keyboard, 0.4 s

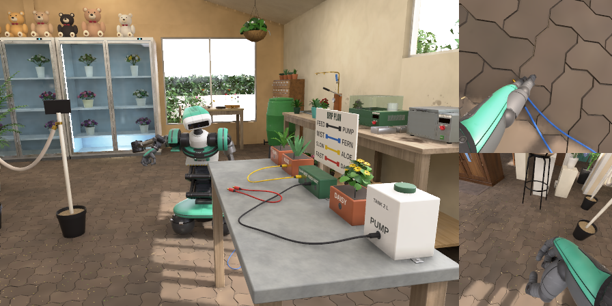R -601 573 2277, 18 88 -43, -98 18 -4, 13, tips 17 27 107, 17 67 108, 6 43 75, -10 40 66, -21 39 60. L 88 1246 2475, -4 62 -79, -41 -73 -55, 30, tips 56 -104 75, 27 -145 96, 6 -152 104, -19 -145 97, -40 -123 85. Base. Camera 1324, 0 21 98, 100 2 0

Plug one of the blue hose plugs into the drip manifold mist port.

L> a1 r30 w5 q4 j1 z2 middle -1 0 -1 ring 1 1 1
